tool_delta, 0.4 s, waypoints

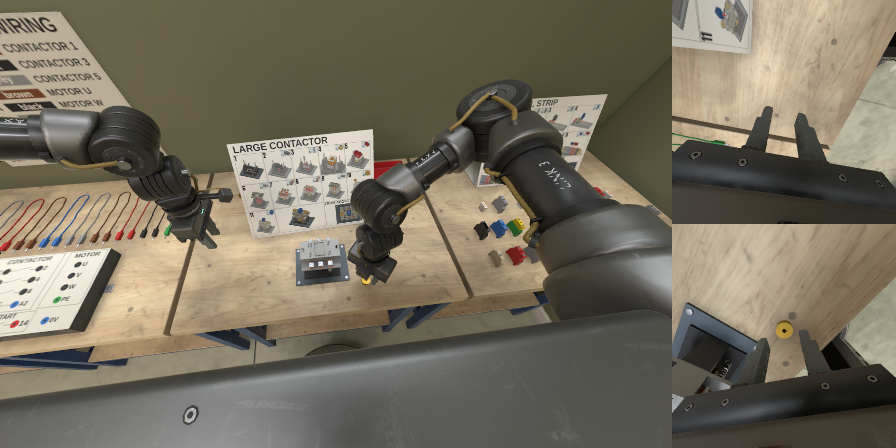R 87 597 242, 0 100 0, 82 0 -58, 39. L -319 495 303, 0 100 0, 12 0 -99, 30. Base. Head -7 55. Camera 648, 0 82 57, 100 0 0

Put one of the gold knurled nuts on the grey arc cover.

R502502532500500499500 L500500500500500500500 B500500500 E500500
